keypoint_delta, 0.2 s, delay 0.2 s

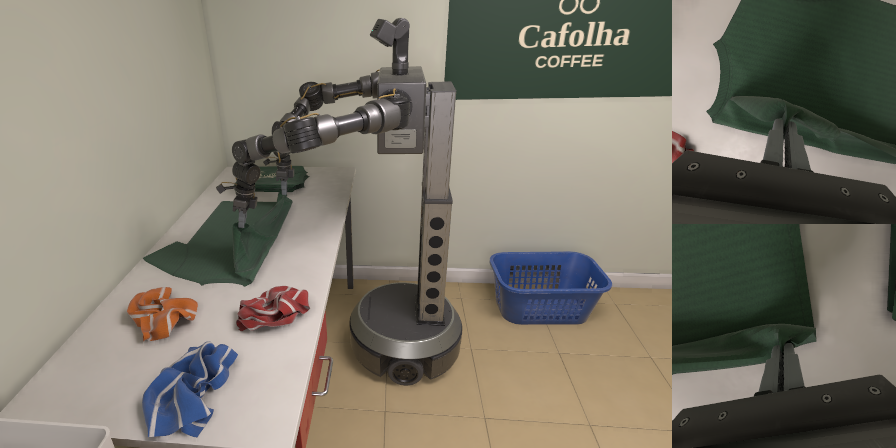R -274 841 1963, -7 100 0, 12 0 99, 3. L -377 766 1509, -21 98 2, 12 0 99, 5. Base. Camera 1723, -2 46 89, 100 4 0

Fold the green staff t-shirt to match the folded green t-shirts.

R484515502489499505488499496 L466537504476493507475493498 B500500500
